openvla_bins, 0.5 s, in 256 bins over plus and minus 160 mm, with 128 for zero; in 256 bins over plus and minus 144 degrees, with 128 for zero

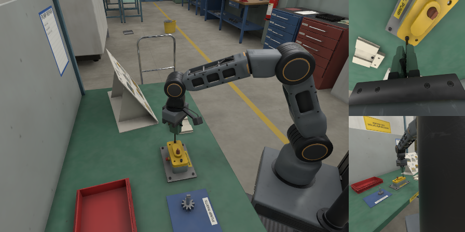R 4 50 789, 0 80 59, -55 50 -67, 4. Base. Camera 633, -1 -81 -59

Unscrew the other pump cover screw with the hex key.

127 128 127 128 173 161 0 128 128 128
